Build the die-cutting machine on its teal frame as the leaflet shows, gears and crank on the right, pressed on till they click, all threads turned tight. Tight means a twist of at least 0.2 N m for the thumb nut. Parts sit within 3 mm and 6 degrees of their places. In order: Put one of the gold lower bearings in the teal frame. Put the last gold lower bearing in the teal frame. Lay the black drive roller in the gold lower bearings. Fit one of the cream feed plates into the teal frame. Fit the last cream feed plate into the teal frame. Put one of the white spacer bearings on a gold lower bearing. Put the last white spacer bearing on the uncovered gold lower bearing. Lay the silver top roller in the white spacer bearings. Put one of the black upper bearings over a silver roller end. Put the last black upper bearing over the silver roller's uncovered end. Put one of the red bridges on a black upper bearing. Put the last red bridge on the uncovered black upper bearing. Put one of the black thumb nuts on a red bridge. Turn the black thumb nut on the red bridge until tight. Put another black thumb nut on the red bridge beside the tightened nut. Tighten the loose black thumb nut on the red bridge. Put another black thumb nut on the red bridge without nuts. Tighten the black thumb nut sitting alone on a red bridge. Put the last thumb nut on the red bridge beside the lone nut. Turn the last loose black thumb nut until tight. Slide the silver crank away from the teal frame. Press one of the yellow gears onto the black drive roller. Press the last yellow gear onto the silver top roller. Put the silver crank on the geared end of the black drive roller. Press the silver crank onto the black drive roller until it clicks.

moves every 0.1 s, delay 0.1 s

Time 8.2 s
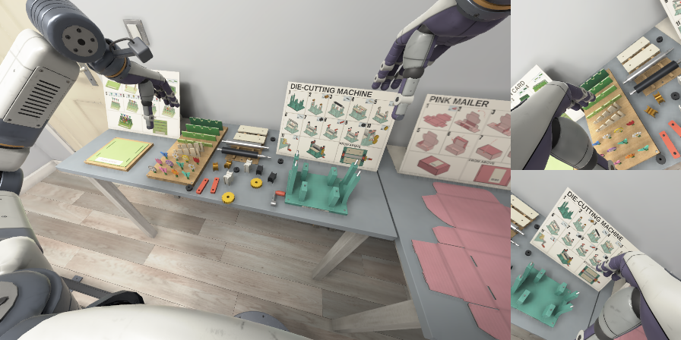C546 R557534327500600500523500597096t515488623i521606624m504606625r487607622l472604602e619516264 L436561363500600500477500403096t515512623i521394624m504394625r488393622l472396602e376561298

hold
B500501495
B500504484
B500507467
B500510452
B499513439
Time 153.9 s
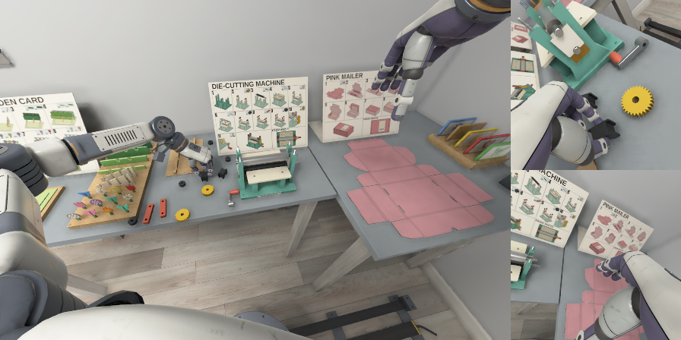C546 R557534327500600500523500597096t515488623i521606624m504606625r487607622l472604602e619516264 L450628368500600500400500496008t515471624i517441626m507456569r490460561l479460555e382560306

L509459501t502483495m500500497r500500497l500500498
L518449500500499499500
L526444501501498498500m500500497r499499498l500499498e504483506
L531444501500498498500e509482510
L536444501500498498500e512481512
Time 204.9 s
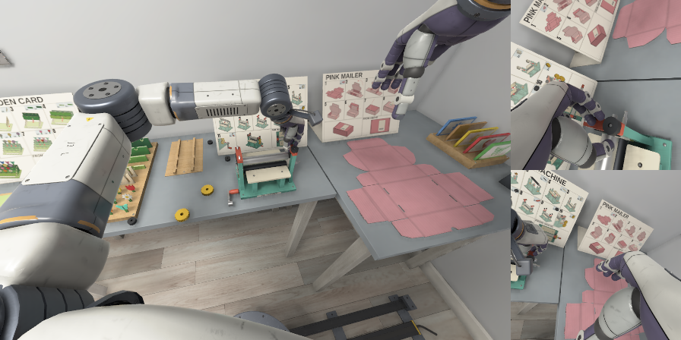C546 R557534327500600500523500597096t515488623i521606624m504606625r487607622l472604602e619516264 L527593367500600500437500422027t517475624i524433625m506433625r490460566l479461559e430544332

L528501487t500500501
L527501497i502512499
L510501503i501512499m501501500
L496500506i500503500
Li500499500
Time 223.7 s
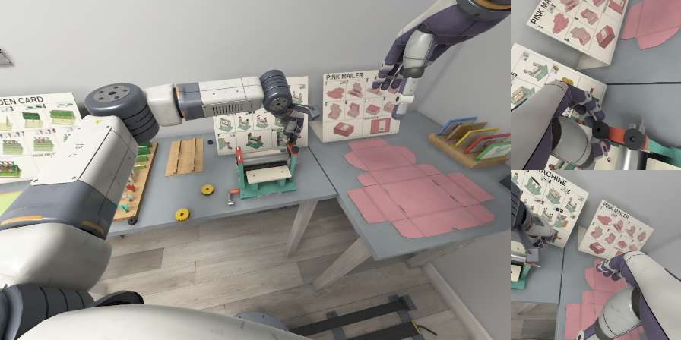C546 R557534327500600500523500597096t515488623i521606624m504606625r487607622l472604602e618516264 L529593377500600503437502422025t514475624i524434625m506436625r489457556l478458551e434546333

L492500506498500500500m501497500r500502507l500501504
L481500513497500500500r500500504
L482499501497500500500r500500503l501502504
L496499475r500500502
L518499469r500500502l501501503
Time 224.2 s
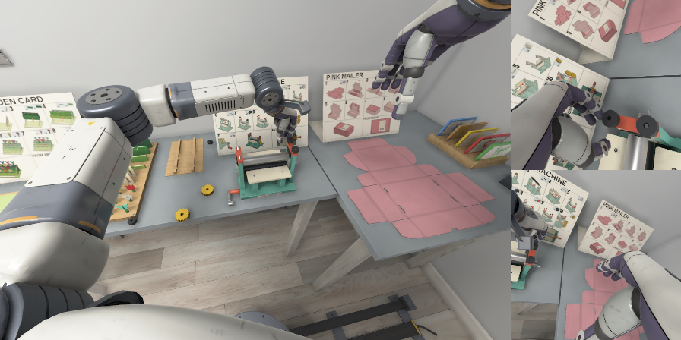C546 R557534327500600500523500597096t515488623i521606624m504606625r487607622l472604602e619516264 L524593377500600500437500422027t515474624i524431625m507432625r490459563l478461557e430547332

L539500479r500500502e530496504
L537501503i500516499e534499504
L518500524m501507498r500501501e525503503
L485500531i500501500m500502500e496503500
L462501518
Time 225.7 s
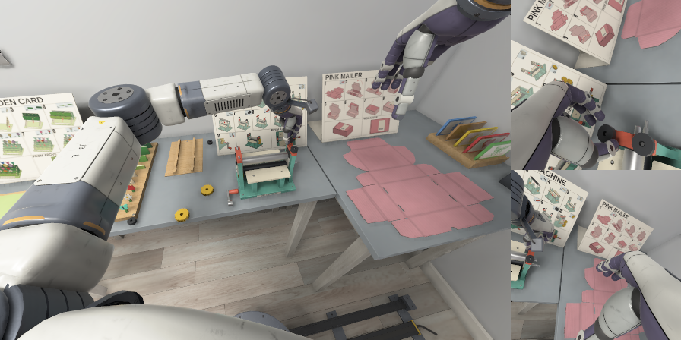C546 R557534327500600500523500597096t515488623i521606624m504606625r487607622l472604602e618516264 L526593381499600500438499422029t520477625i524433625m506433625r490460566l479461559e435546333

L517501466e503496500
L540500479
L538501501i501515498
L518501523
L484500531i500501500
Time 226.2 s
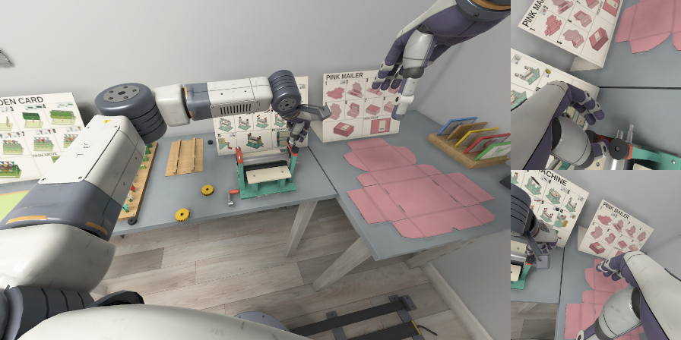C546 R557534327500600500523500597096t515488623i521606624m504606625r487607622l472604602e618516264 L534593375499600500437499422027t514474624i523433625m506432625r490460566l479461559e437546334

L462501517
L463502494e463499495
L482501473t487493499e475496496
L516501467500501500500t497498500i500499500e503495500
L540501479t500499500e530497504
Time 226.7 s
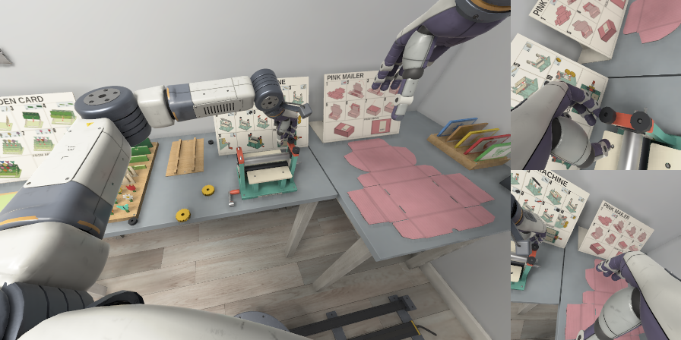C546 R557534327500600500523500597096t515488623i521606624m504606625r487607622l472604602e620516263 L525593375500600501438500421031t514474624i522422626m506433625r490460566l479461559e430547331

L538501501t501500500i501515498
L518500523
L484499531i500501500
L462501517
L462502494e463498495
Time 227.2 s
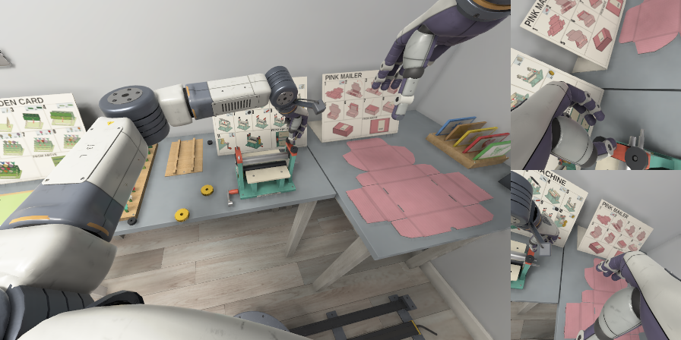C546 R557534327500600500523500597096t515488623i521606624m504606625r487607622l472604602e618516264 L532593380500600499437499423029t527477624i523434625m506432625r490460566l479461559e438547334

L481501473t489494499
L516501467t497498500
L540501479
L539501500i501515498
L518501522i500508499
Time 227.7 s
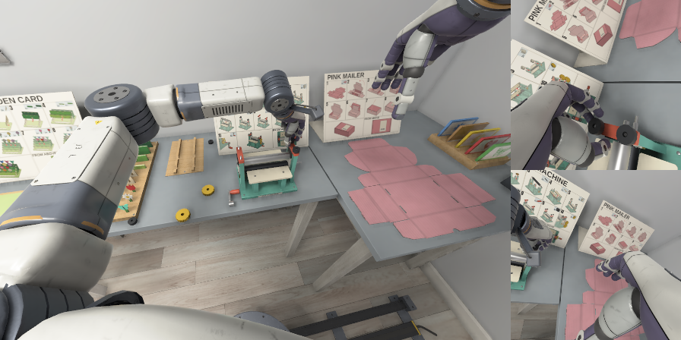C546 R557534327500600500523500597096t515488623i521606624m504606625r487607622l472604602e619515263 L533593372500600500437500422029t515474624i523431625m506429626r490460566l479461559e434546332

L484499531t501500500i500501500e496502500
L462501518i500498501e472500497
L463502495e464497495
L483502473t489493499
L517501467t497498499
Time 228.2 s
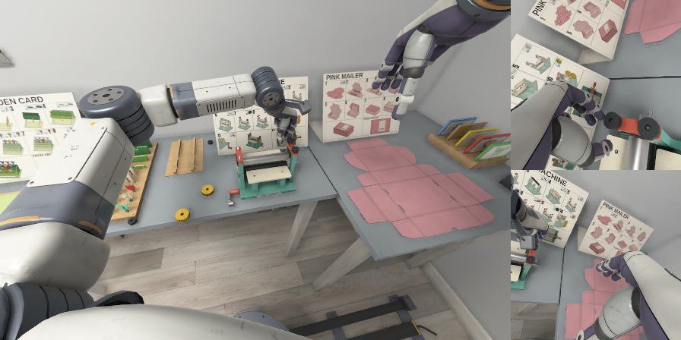C546 R557534327500600500523500597096t515488623i521606624m504606625r487607622l472604602e619516264 L525593378500600500437500422028t516475625i523432626m506433625r490460566l479461559e432547332

L540500479t500499500i501505499
L539500500t501500500i502515498
L518500523
L484500531t501500500i500501500e496502500
L461502517e471500497
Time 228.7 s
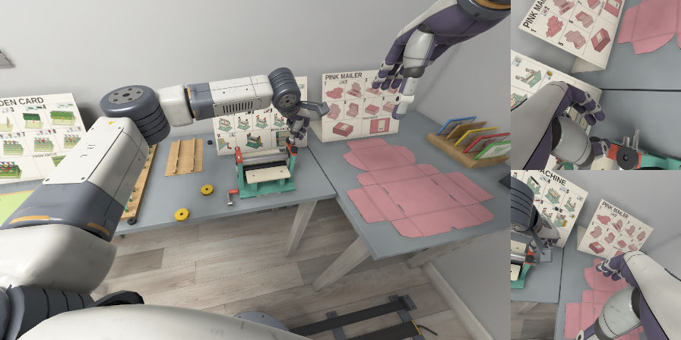C546 R557534327500600500523500597096t515488623i521606624m504606625r487607622l472604602e618516265 L534593379499600499437499422028t519476625i524434625m506432625r490460566l479461559e439547334

L463502494t491497499i500498500
L482501473t489495499
L516501467t497498500
L540500479t499500500
L539501501i501515498
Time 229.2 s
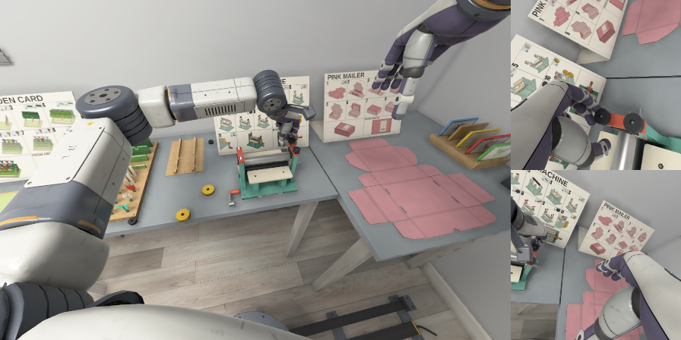C546 R557534327500600500523500597096t515488623i521606624m504606625r487607622l472604602e619515263 L527593373500600501439500421032t515474624i523421626m505432625r490460566l479461559e431547331

L520500521i500509499e525502503
L485500531t501500500i500502500e494500499
L462501518i500499500e469500496
L462502494t492495499i500498500e463500495
L482501473t488492499e475499496
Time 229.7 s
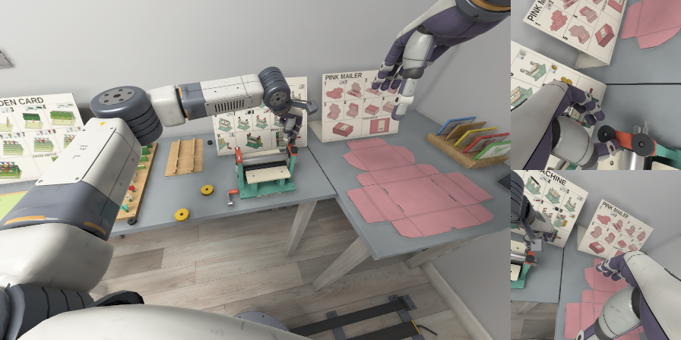C546 R557534327500600500523500597096t515488623i521606624m504606625r487607622l472604602e618516264 L526593381499600500437500422030t520478625i524434625m506433625r490460566l479461559e435547333

L511501470t497498500e501497500
L529500488t500500501
L528500498t501501500i502512499
L511499503i501512499
L496500505i500503500
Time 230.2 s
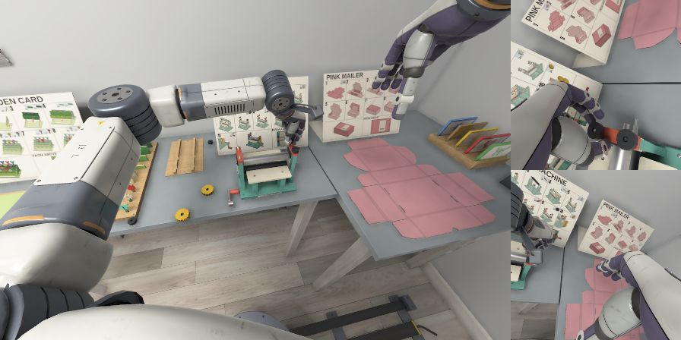C546 R557534327500600500523500597096t515488623i521606624m504606625r487607622l472604602e618516264 L531593375499600500437499422027t515474624i523433625m506432625r490460566l479461559e434547333

Li500499500
hold
hold
hold
hold
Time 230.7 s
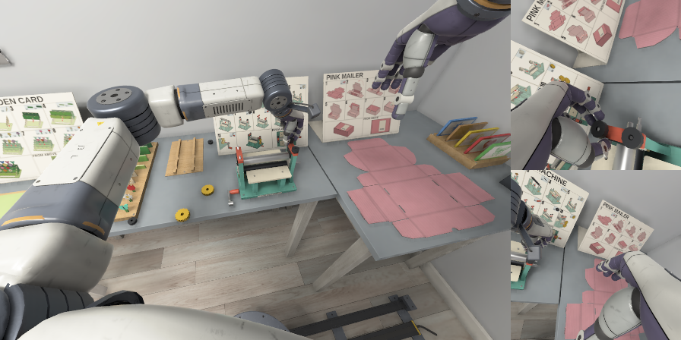C546 R557534327500600500523500597096t515488623i521606624m504606625r487607622l472604602e618516264 L529593376500600500437500422027t515474624i523433625m506433625r490460566l479461559e434547333

hold
hold
L499500500
L500500500
hold
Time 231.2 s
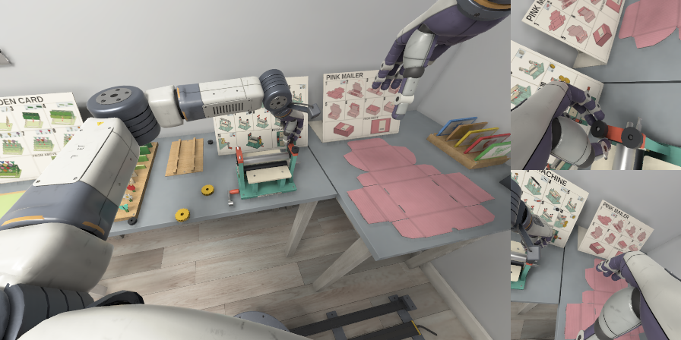C546 R557534327500600500523500597096t515488623i521606624m504606625r487607622l472604602e618516264 L529593376500600500437500422027t515474624i523433625m506433625r490460566l479461559e434547333

hold
Lt500498500i500501500m500502500
Lt500496500i500504500m500504500
Lt500496500m500504500
Lt500496500i500504500m500504500
Lt500496500i500499500m500499500
Lt500498499i500502499m500501499
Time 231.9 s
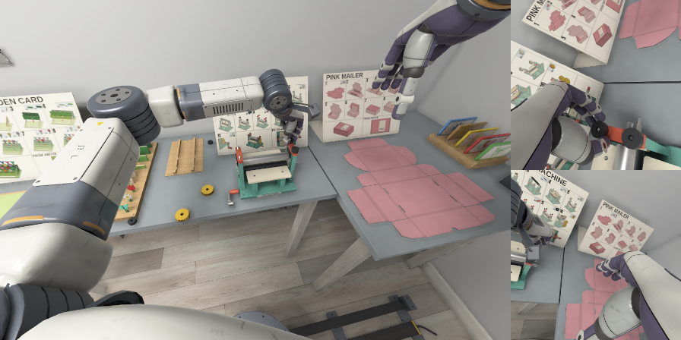C546 R557534327500600500523500597096t515488623i521606624m504606625r487607622l472604602e619516264 L529593376500600500437500422020t515470624i524435625m506435625r490460566l479461559e434547333

Lt502483494i499510497m500509496r500500498l500500499
Lt504469487i498518494m499517493r500500497l501500497
Lt505463482i497521492m499520491
L500500500500506500500m499518491r500500497l501499497
L500500501500513499500t505463481m500519491r500500497
L500500501500519499500l500500498
L500500500500520500500r500500497l500500498
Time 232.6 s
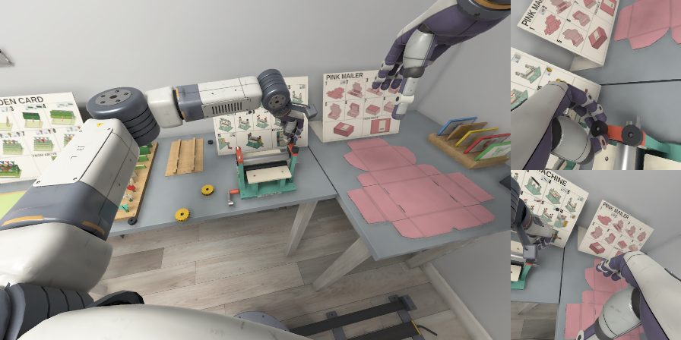C546 R557534327500600500523500597096t515488623i521606624m504606625r487607622l472604602e619516264 L529594376500600500431500428014t516467623i525439625m506438624r490460562l479460555e433548333

L501500499500520500500
L502500498500520500500t500463481i495520492m497517491r500499497l500499498
L502500497500521500500
L502500496500521500500e503506501
L502500496499517500500t496464482m499515493r500499499l500499499e504503501
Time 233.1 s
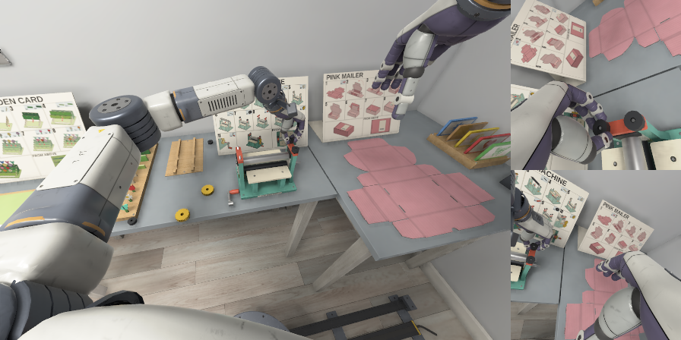C546 R557534327500600500523500597096t515488623i521606624m504606625r487607622l472604602e619516264 L529594377500600500411500455013t522467623i525438625m507440624r490459558l478460552e433552333

L502499496499512500500
L502499496500509500500
L501500496500508500500t494464482r500499499
L501500496500508500500
L501500496500508500500
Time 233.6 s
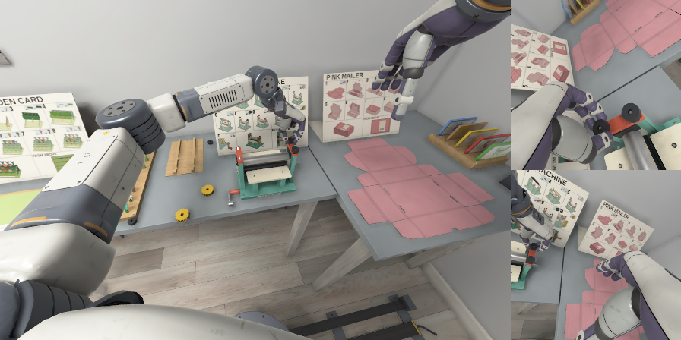C546 R557534327500600500523500597096t515488623i521606624m504606625r487607622l472604602e619516264 L529594377500600500403500474013t522466623i525437625m506441624r490458557l478459551e434554333

L502500496500508500500t493464482r500499499
L502500495499508500500
L501500495499508500500
L501500495500508501500t492465482
L500499499500498500500
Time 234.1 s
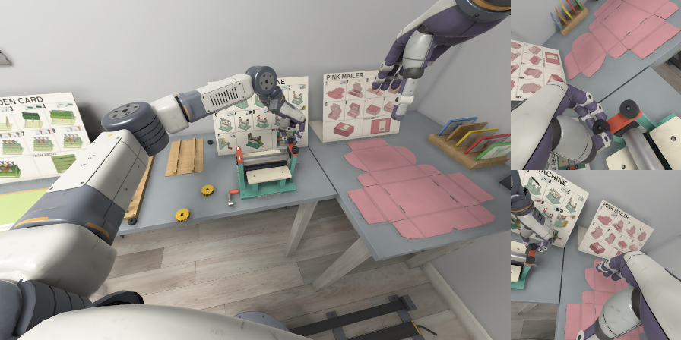C546 R557534327500600500523500597096t515488623i521606624m504606625r487607622l472604602e619516263 L529594377501600500401501485013t522466623i525437625m506440624r490457556l478459551e436555333

Lt491465482
hold
Lt490465481
hold
Lt495480492i497512496m500508496
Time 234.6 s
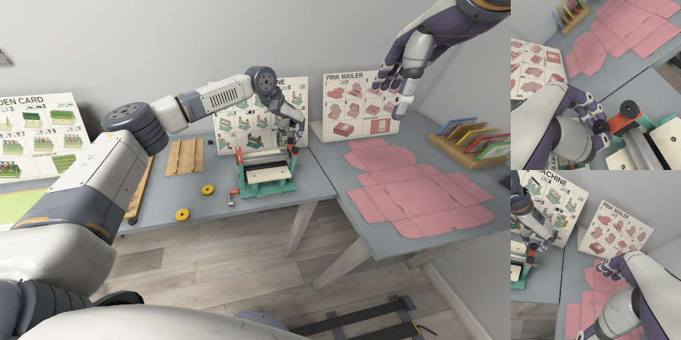C546 R557534327500600500523500597096t515488623i521606624m504606625r487607622l472604602e619516264 L529594377501600500401501483013t521466623i525437625m506440624r490457556l478459551e435555333

L501500499t500498500i500501500m500501500
Lt500502500i500498500m500498500
Lt500503500i500496500m500496500
Lt497509500i500491500m500490500r500501502l500500501
Lt495516500i499486500m500484500r500502504
Lt495512500i499492500r500501503l501502505
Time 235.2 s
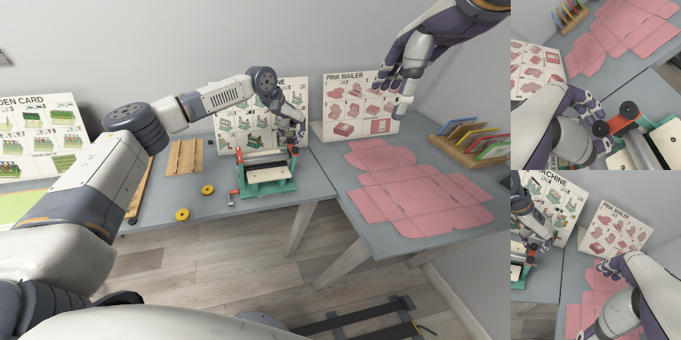C546 R557534327500600500523500597096t515488623i521606624m504606625r487607622l472604602e619516264 L529594377501600500401501484028t521474624i525429626m506432625r490458557l478459552e436555333

Lt496506500m500494500r500501506l500501503
Li499501500m500500501l501502504
Lr500501504l501502503
Lt499499500l501501503
L500499500r500500502
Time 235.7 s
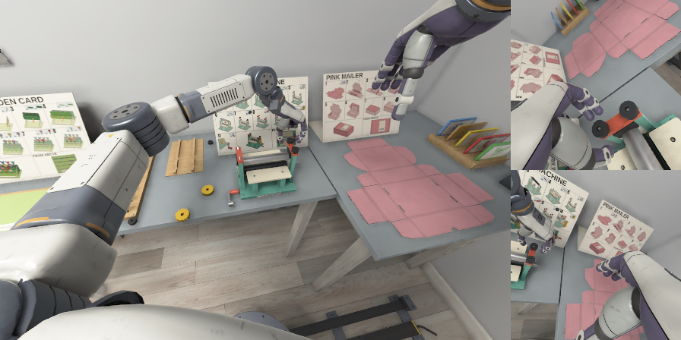C546 R557534327500600500523500597096t515488623i521606624m504606625r487607622l472604602e619516264 L529594377501600500401501484045t516483624i524424626m506424626r490460564l479462558e436555333

L499493500
L498482501500499500500l500500501
L491468505500495500500
L479457511500489500500
L467449517500484500500e479469495
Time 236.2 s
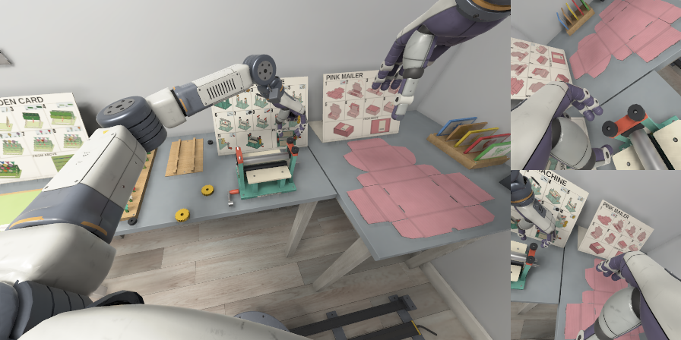C546 R557534327500600500523500597096t515488623i521606624m504606625r487607622l472604602e618516264 L527585378501600500402501479044t515482624i524424626m506424626r490460566l479461559e435552333

L459447521500480500500
L455451524500477500500
L450460526500475501500
L445472529500472501500
L440485531500470501500e473486489
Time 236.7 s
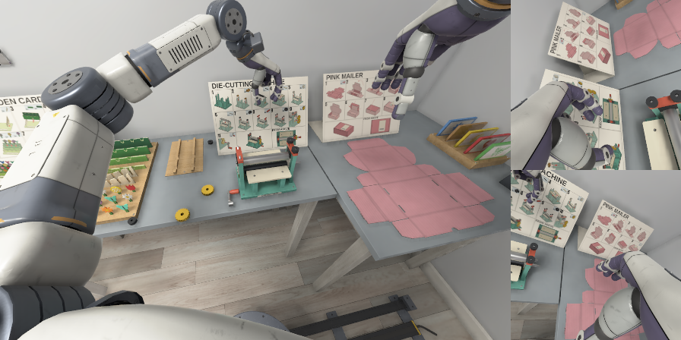C546 R557534327500600500523500597096t515488623i521606624m504606625r487607622l472604602e618516264 L505561390501600500417501444044t515482624i524424626m506424626r490460566l479461559e424539330

L438495532500469500500
L437498533500468500500
L438500533500468501500
L438500533500468501500
L438501533500469501500e493495496
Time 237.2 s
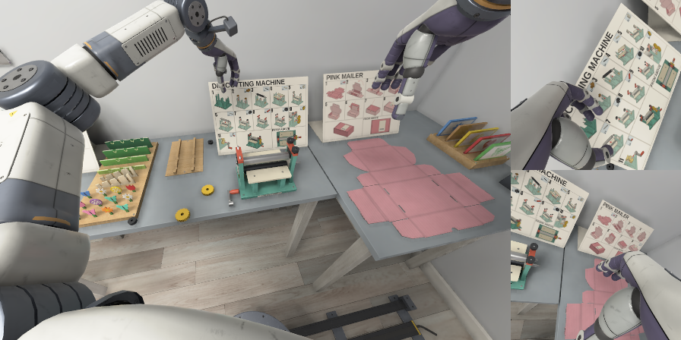C546 R557534327500600500523500597096t515488623i521606624m504606625r487607622l472604602e619516264 L474559406501600500459500409044t515482624i524424626m506424626r490460566l479461559e412535325

L438501533500469501500e499493498
L442508531500470501500e503497501
L449525527500473501500e501507501
L463545520500481501500e497517502
L480561512500490501500e492524500
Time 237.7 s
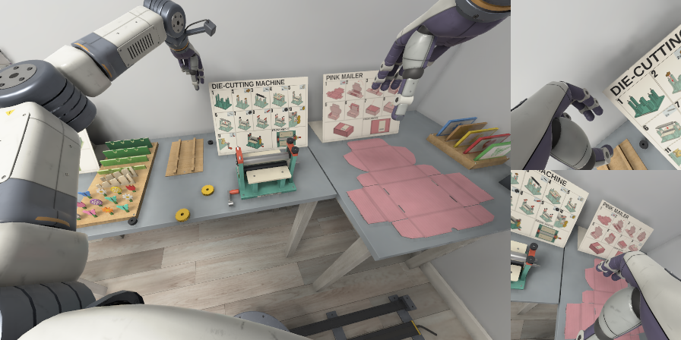C546 R557534327500600500523500597096t515488623i521606624m504606625r487607622l472604602e619516264 L445565421500600499508499400044t515482624i524424626m506424626r490460566l479461559e411534325

L494569504
L500571500
L501570499501500500500
L500570500e497527500
L500564500
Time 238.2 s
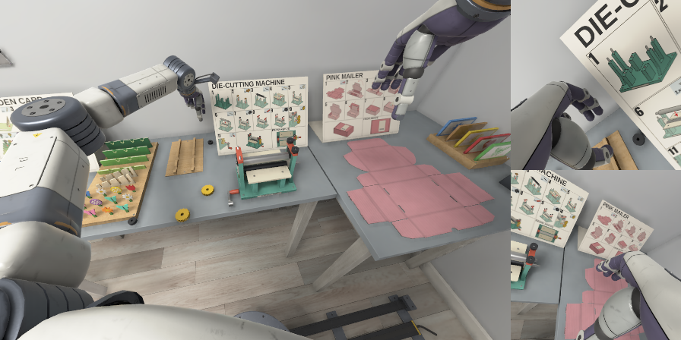C546 R557534327500600500523500597096t515488623i521606624m504606625r487607622l472604602e619516264 L442599423500600500513500401044t515482624i524424626m506424626r490460566l479461559e407548325

L501552500
L501536500
L501524500
L500514500
hold
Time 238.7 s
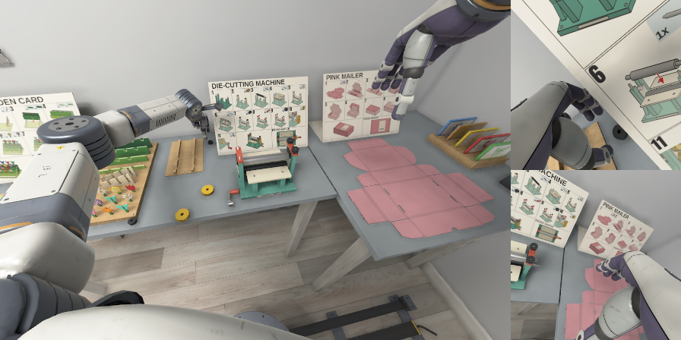C546 R557534327500600500523500597096t515488623i521606624m504606625r487607622l472604602e619516264 L442620423500600500513500401044t515482624i524424626m506424626r490460566l479461559e408558325

hold
L500500500
hold
L500501500t500496501i500505500m500505500
L504507500m500506500
L508514500t500496500i500506500m500506500
L508519500t500495500i500506500m500506500
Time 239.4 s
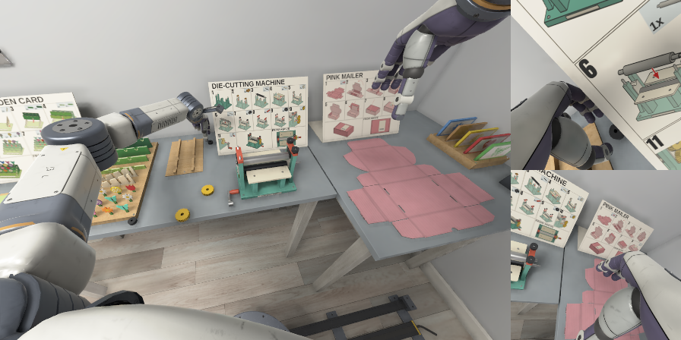C546 R557534327500600500523500597096t515488623i521606624m504606625r487607622l472604602e619516264 L443623423500600500513500401036t515479625i524428626m506429626r490460566l479461559e408559325

L506520500t500495500i500506500m500506500
L503517500t500495500i500506500m500506500
L502512499t500495500i500506500m500506500
L501506500t500495500i500506500m500506500
Lt500495500i500506500m500506500
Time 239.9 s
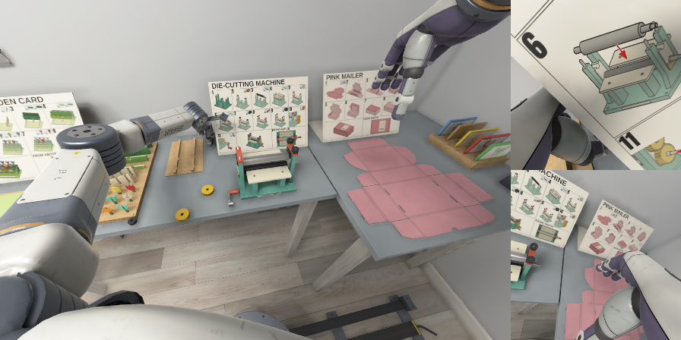C546 R557534327500600500523500597096t515488623i521606624m504606625r487607622l472604602e619516264 L445631423500600500513500401020t515472625i524438626m506438626r490460566l479461559e411563326

Lt500496499i500502499m500502499
Lt500491497i499503498m500503497r500500498l500499499
Lt501487496i499504498m500505497r500500497l501500497
Li499505498l501500497
Lr500500497l501500497
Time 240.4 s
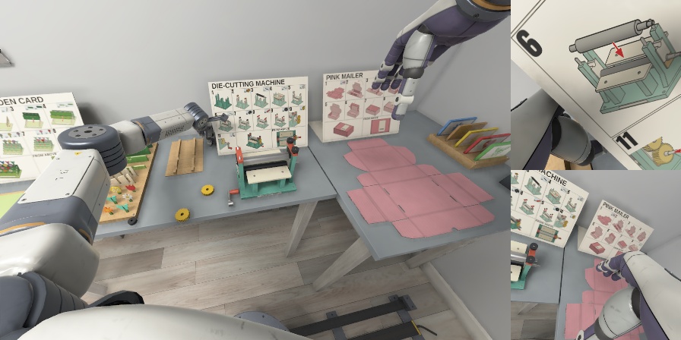C546 R557534327500600500523500597096t515488623i521606624m504606625r487607622l472604602e619516264 L445631423500600500513500401017t515471624i524439625m506439625r490460563l479461557e411564326

L499499500r500500497
L499490500l500500498e497492499
L499478498r500500497l500500498e493485498
L496464487500505500500
L492457473500510500500r499499497l500499498
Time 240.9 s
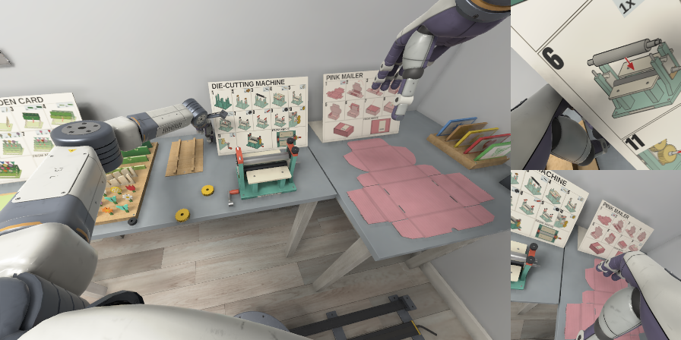C546 R557534327500600500523500597096t515488623i521606624m504606625r487607622l472604602e619516264 L445626422500600500513500401017t515471624i524439625m506439626r491460559l479461554e410561326

L486455461500514500500
L484457454499517500500
L485460449499519500500r500499499l500499499
L488462446499521499500
Re500501500 L495466442499525499500e461490458
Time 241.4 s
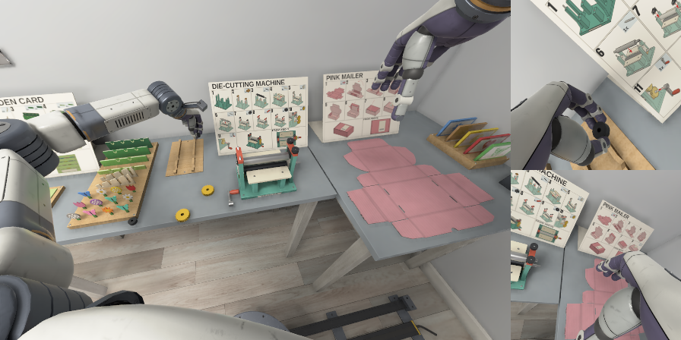C546 R557534327500600500523500597096t515488623i521606624m504606625r487607622l472604602e619516264 L439605401499600500486500401017t515471624i524439625m506439626r490459557l478459552e388553312

L502470440499528500500r500499499l500499499
L513480442499530500500
L522488445499532500500
L534495452499533500500
L544497457499533500500
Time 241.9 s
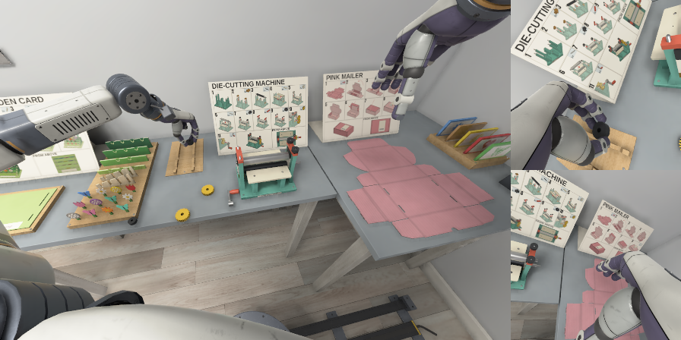C546 R557534327500600500523500597096t515488623i521606624m504606625r487607622l472604602e619516264 L444593373499600501440500420017t515471624i524439625m506439626r490458556l478458551e373550295

L553496466499531499500
L559495472499529499500e519494526
L562494480499527500500
L561494485500524500500
L551495491500519499500
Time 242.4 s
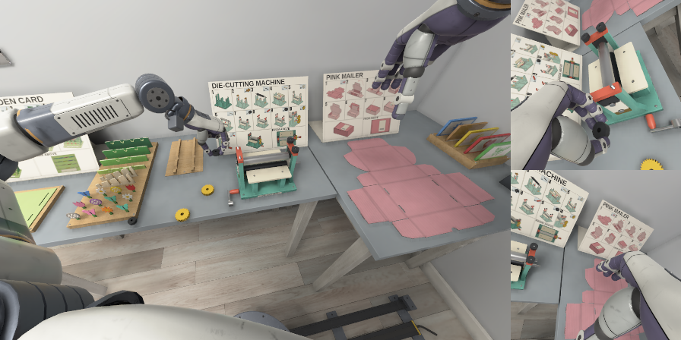C546 R557534327500600500523500597096t515488623i521606624m504606625r487607622l472604602e618516264 L471591358499600500409499459017t515471624i524439625m506439626r490458556l478458551e379548302

L539496493499514499500
L525497496499509500500
L517498497500506500500
L509499499
L503500500500501499500
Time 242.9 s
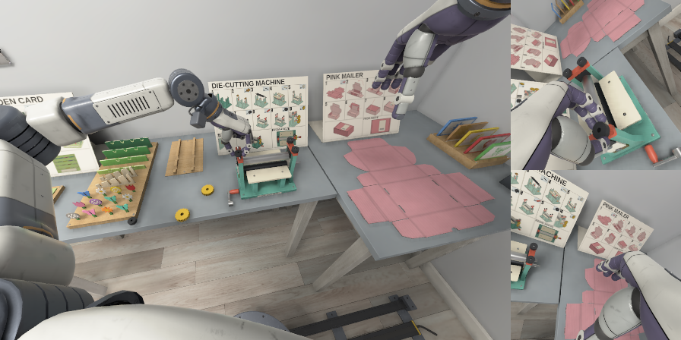C546 R557534327500600500523500597096t515488623i521606624m504606625r487607622l472604602e618516264 L487589355499600500403499478017t515471624i524439625m506439626r490458556l478458551e390548314

L500500500
hold
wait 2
L500500500501500500500
L500500501504500501500
L500501501505500501500
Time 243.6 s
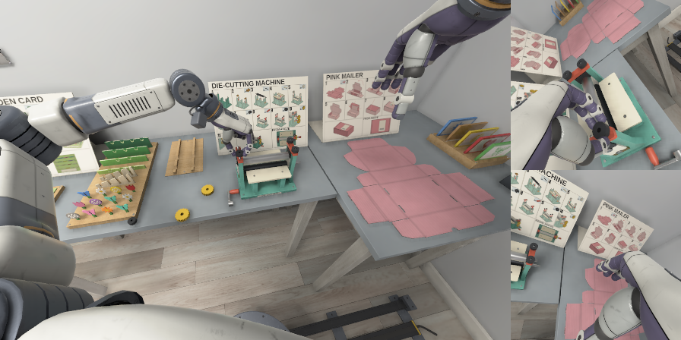C546 R557534327500600500523500597096t515488623i521606624m504606625r487607622l472604602e618516264 L487589355500600500402500478017t515471624i524439625m506439626r490458556l478458551e391548314

L500503501
L500505500
L500506500
L500506500e499497499
L500506500e499497499
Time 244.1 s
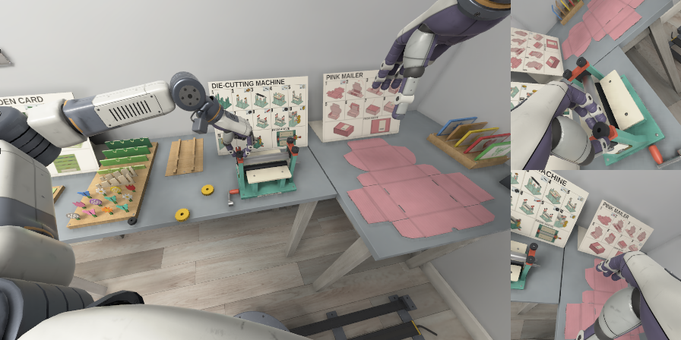C546 R557534327500600500523500597096t515488623i521606624m504606625r487607622l472604602e618516264 L487591356499600505402500478017t515471624i524439625m506439626r490458556l478458551e390549314

L500504500e500500500
Lt502489497m500506497r500499500
hold
L500501500
hold
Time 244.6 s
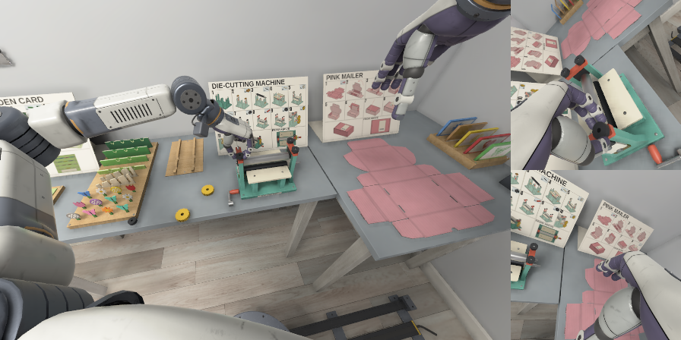C546 R557534327500600500523500597096t515488623i521606624m504606625r487607622l472604602e619516264 L487593356499600505402500478017t516471624i524439625m506439625r490457556l478458551e390548314

Lt501492498i499504499m500504498
Lt500498500i500501500m500501500
Lt500501500i500499500m500499500
Lt500503500i500497500m500497500
Lt500503500i500496500m500496500
hold
Lt500501500i500497500m500497500r500501502l500501501
Lt500499500r500500504l501503503
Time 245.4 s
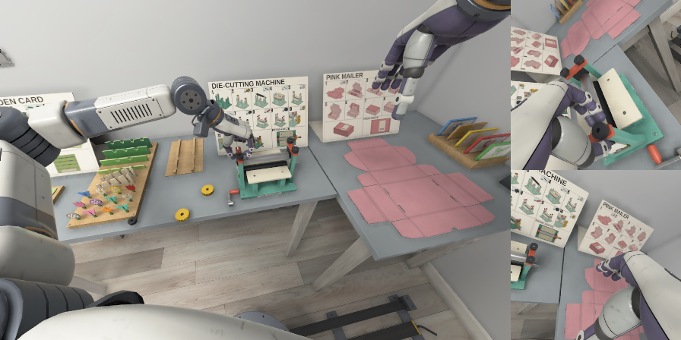C546 R557534327500600500523500597096t515488623i521606624m504606625r487607622l472604602e619516264 L487593356499600505402500478025t515475624i524435625m506434625r490457556l478458551e390548314

L499500503t500499500r500501505l501502505
L494499516497497499500i500499500m500499500r500501503
L489499521495494499500r500503504l500500502
L484499500496492499500l500500503
L487500473499492500500r500501503
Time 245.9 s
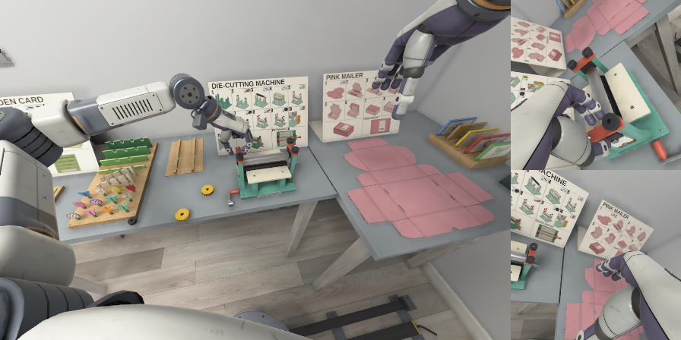C546 R557534327500600500523500597096t515488623i521606624m504606625r487607622l472604602e618516264 L484593361500600500404500473026t515474624i524433625m506432625r490460563l479461556e391549314

L507499463500492500500r500500502l500500503
L527500470500493501500i500511499
L531501497499493500500i498512498r500500501e523492519
L518500528500493500500i499503500m501506499
L490501536500492500500i500499500m500501500
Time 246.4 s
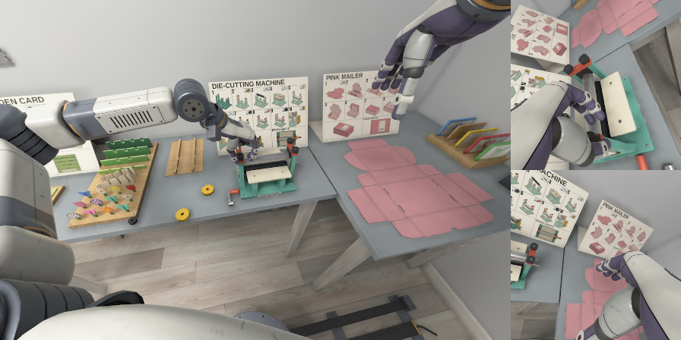C546 R557534327500600500523500597096t515488623i521606624m504606625r487607622l472604602e618516265 L491592354500600500409500459026t515474624i523434625m506432625r490460565l478461559e390548315

L468501523500492500500
L467501496501492500500t491491499
L485501469500493500500t495495499
L516499465501493500500t498499500
L536500476499493500500t499500500i501511499e519494517
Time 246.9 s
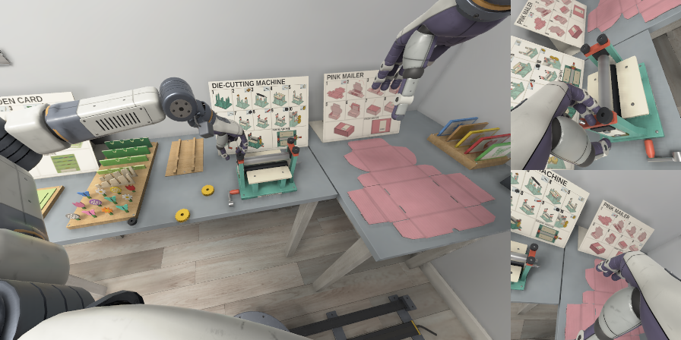C546 R557534327500600500523500597096t515488623i521606624m504606625r487607622l472604602e619516263 L482593354500600501415501447033t515473624i523418627m506432626r490460566l478461559e386548309

L533500503499494500500i500515498e525494522
L511499530500493500500i500504500m501505499e519497515
L481501532500492500500i500499500m500501500e497499497
L463502516500492500500i500498500
L468502490501492500500t490492499
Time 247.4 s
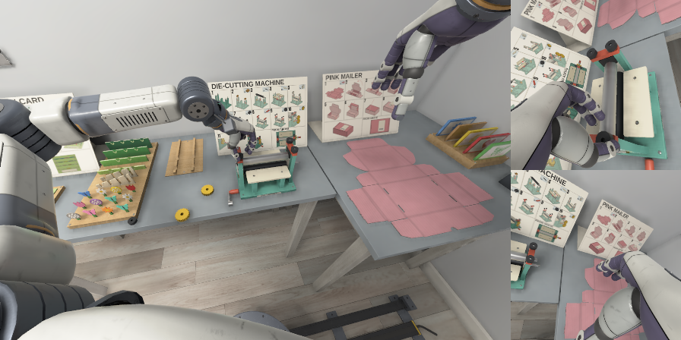C546 R557534327500600500523500597096t515488623i521606624m504606625r487607622l472604602e618516264 L487592359500600500423500436033t523481625i524433625m506433626r490460566l478461559e392546316

L493501467500493500500t495495499
L523499468500493500500t499499500
L540500483499493500500i501510499
L531500509499494500500i500514498
L505499531500494501500i500503500m501505498
